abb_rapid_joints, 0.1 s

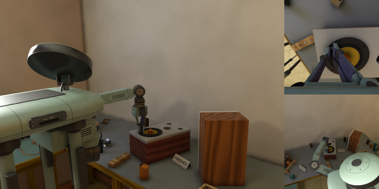R joints -66 109 76 101 68 99 -111, 691 100 172, 0 0 -100, 95 -30 0, 6. Torso joints 604. Base. Camera -331 -899 701, 71 67 -21, 69 -73 -3
MoveAbsJ [-66.1,109.0,76.3,100.5,68.4,99.1,-111.1], vmax, fine, tool0;
g_MoveTo 6.1;
Set_torso [603.9];
Set_base [0.0,0.0,0.0];

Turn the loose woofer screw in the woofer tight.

MoveAbsJ [-65.8,106.0,74.0,100.8,70.8,102.0,-83.8], vmax, fine, tool0;
g_MoveTo 0.1;
Set_base [-0.1,0.0,0.0];
